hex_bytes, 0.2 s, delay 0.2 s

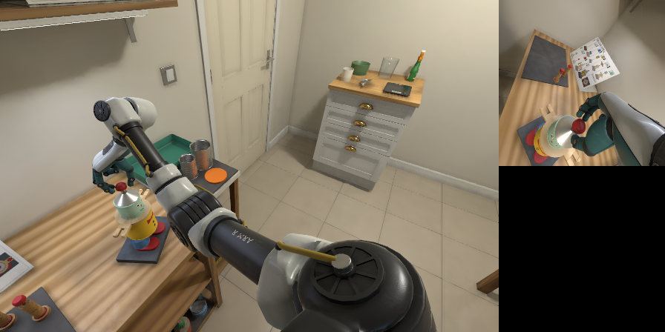R -365 450 452, 0 100 0, -91 1 -42, 33, tips 15 23 125, 24 71 125, 6 71 125, -10 40 66, -22 39 59. Base. Head -51 39. Camera 1510, 1 64 77, 100 -1 0

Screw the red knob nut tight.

8008008008007FA619A71800800800800800800800800800800800800800800800800800800800800
